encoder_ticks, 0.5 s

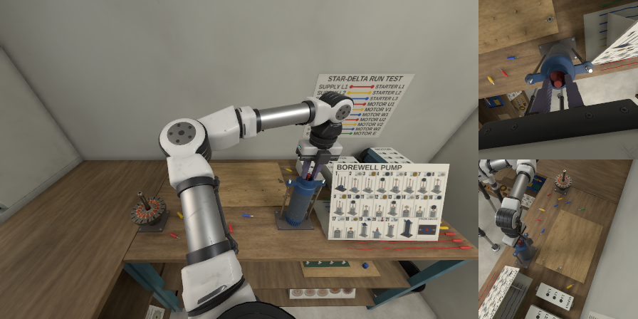R joints -42 114 80 102 65 95 -78, 697 -110 268, 1 1 -100, 25 -97 0, 24. Torso joints 636. Base. Camera 255 21 623, 78 19 -59, 24 -97 0
1568,3343,2953,3210,2788,3124,1165,24,636,0,0,2048

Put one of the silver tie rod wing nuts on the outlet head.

1606,3357,2957,3112,2784,3159,1217,24,636,0,0,2048
